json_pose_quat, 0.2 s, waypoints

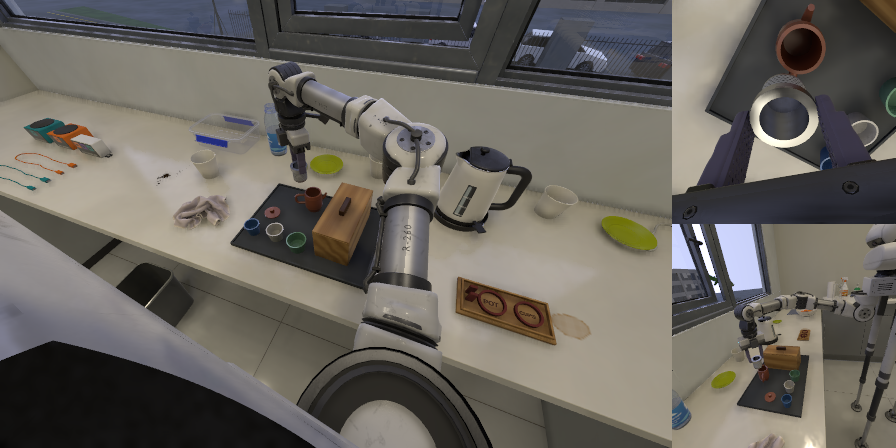R 727 406 178, 1 0 -100, -61 -79 0, 50. Base. Camera 240 35 600, 59 30 -75, 45 -89 0
{"arm": {"position": [0.727, 0.406, 0.178], "rotation": [0.000, 0.947, -0.322, 0.003], "gripper": 0.050}, "base": [0.000, 0.000, 0.000]}

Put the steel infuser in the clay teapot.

{"arm": {"position": [0.728, 0.381, 0.170], "rotation": [-0.003, 0.922, -0.387, 0.001], "gripper": 0.040}}
